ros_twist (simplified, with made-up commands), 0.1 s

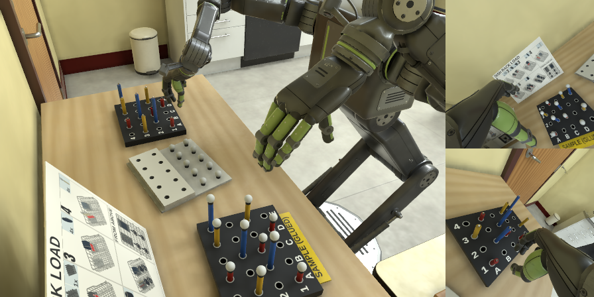R 502 -271 94, -1 0 -100, 36 -93 0, 26, tips 15 26 124, 24 68 125, 6 68 126, -10 40 66, -22 39 59. L 477 370 359, 0 0 -100, -100 0 0, 96, tips 15 12 123, 21 -106 124, 4 -106 125, -13 -107 122, -28 -104 102. Base. Camera 737 717 678, -30 -73 -61, -93 38 0

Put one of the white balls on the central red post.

right_twist: {linear: {x: 0.049, y: 0.222, z: 0.000}, angular: {x: 0.04, y: 0.02, z: 0.53}}
right_gripper: {position: 0.026}
right_thumb: {thumb_x: 0.000, thumb_y: 0.000, thumb_z: 0.000}
right_index: {index_x: 0.000, index_y: 0.000, index_z: 0.000}
right_middle: {middle_x: 0.000, middle_y: 0.000, middle_z: 0.000}
right_ring: {ring_x: 0.000, ring_y: 0.000, ring_z: 0.000}
right_little: {little_x: 0.000, little_y: 0.000, little_z: 0.000}
left_twist: {linear: {x: 0.000, y: 0.003, z: -0.001}, angular: {x: 0.00, y: 0.00, z: 0.00}}
left_gripper: {position: 0.096}
left_thumb: {thumb_x: 0.000, thumb_y: 0.000, thumb_z: 0.000}
left_index: {index_x: 0.000, index_y: 0.000, index_z: 0.000}
left_middle: {middle_x: 0.000, middle_y: 0.000, middle_z: 0.000}
left_ring: {ring_x: 0.000, ring_y: 0.000, ring_z: 0.000}
left_little: {little_x: 0.000, little_y: 0.000, little_z: 0.000}
cmd_vel: {linear: {x: 0.000, y: 0.000}, angular: {z: 0.00}}
